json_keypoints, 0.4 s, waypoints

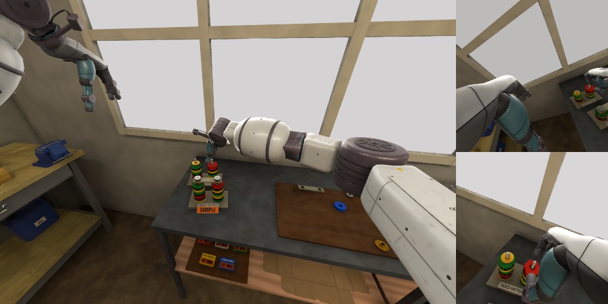R 873 178 194, 1 29 -96, 100 0 2, 25, tips 24 27 133, 25 89 135, 9 55 92. L 669 460 530, 0 0 -100, -99 -17 0, 119, tips 22 14 152, 30 -130 154, 6 -130 154. Base. Camera 173 8 660, 85 9 -52, 10 -99 0
{"right": {"points": [871.6, 142.6, 308.7, 851.0, 177.6, 193.5, 895.7, 177.6, 194.2], "thumb": [24.1, 26.6, 133.0], "index": [24.9, 88.8, 134.7], "middle": [8.7, 54.7, 92.3]}, "left": {"points": [668.9, 460.5, 649.7, 600.6, 448.5, 529.5, 737.6, 472.2, 529.8], "thumb": [21.5, 13.7, 151.9], "index": [29.9, -129.6, 153.6], "middle": [5.8, -130.1, 154.5]}, "base": [0.0, 0.0, 0.000]}

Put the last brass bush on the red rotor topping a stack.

{"right": {"points": [810.2, -2.3, 307.7, 788.7, 33.7, 192.9, 834.9, 31.5, 192.9], "thumb": [23.9, 25.8, 133.2], "index": [24.7, 89.7, 135.0], "middle": [8.7, 55.0, 92.8]}, "left": {"points": [668.5, 461.0, 650.2, 600.3, 449.1, 530.0, 737.2, 472.9, 530.3]}, "base": [-0.1, 0.1, 0.000]}
